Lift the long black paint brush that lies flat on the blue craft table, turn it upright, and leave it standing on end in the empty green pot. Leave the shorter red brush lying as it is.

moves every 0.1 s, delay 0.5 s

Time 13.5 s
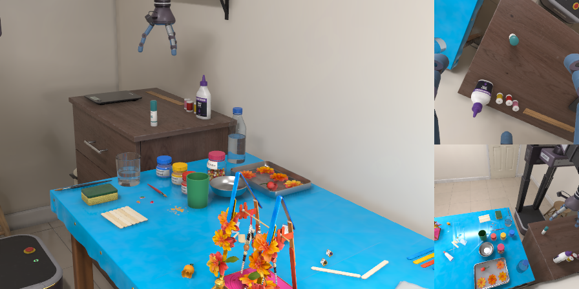C518 R453570747500600500445500583142t500418647i571541647m429541647e429509745

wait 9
R499500499
R496500494500502500500t500506500i495497500m505497500
R492500487500504500500t500512500i490494500m510494500
R485500475500507500500t500511500i490494500m510494500
R478500464500510500500t500509499i491495499m509495499
R471500453500513500500t500506500i491495500m509495500
R466500445500515500500t500505500i490495500m510495500
R463500439500516500500t500506500i490494500m510494500
R461500437500517500500t500507500i490494500m510494500
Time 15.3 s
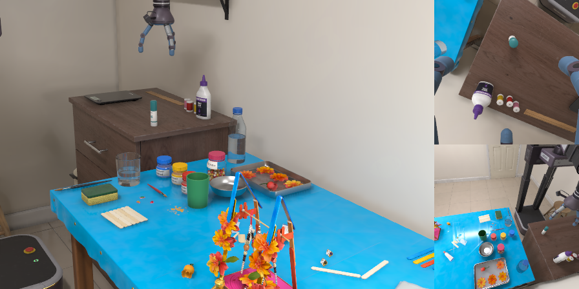C518 R452570745500600500447500585130t500427647i563536647m437536647e428509743

R460500437500518500500t500508500i490494500m510494500
R460500437499518500500t500508500i490494499m510494499
R461500437499518500500t500508500i490494495m510494495
R461500436499517501500t500508500i490494491m510494491
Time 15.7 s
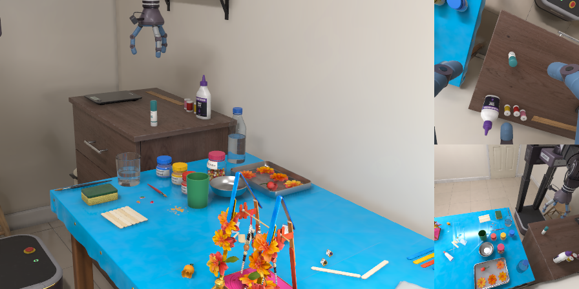C518 R442570728500600500461500592104t500436647i551529647m449529647e417509728

R461500436500518501500t500508500i489494487m511494487
R460500436500517501500t500510496i490494490m510494490
R460500437500518500500t500512492i496498495m504498495
R460500437499518500500t500512489i497498498m503498498
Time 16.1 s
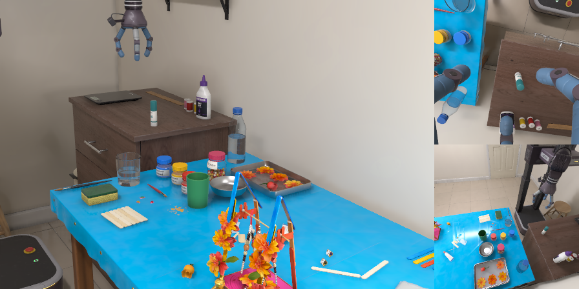C518 R431570711500600500477500597082t500445647i540523646m460523646e408509715

R461500437499518500500t500512490i498499500m502499500
R461500437499517500500t500509496i496498498m504498498
R461500437499517500500t500508500i487492493m513493493
R461500437499517500500t500496502i499500500m501500500
